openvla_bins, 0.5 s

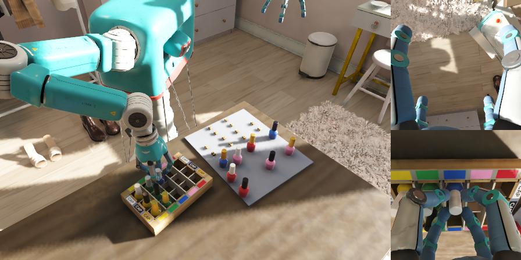R -105 118 783, 13 76 64, 99 -10 -8, 23, tips 0 -19 122, 18 0 123, 0 18 123, -18 0 123. L 327 -440 1032, 1 73 68, -33 65 -69, 126, tips 0 73 123, 73 0 123, 0 -73 123, -73 0 123. Base. Camera 692, -1 -73 -68

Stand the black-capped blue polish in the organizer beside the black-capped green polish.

128 119 120 128 128 128 56 128 127 128 128 128 128 128 128 128 128 128 128 128 128 128 128 128 128 255 128 128 128 128 128 128 128 128 128 128 128 128 128 128 128
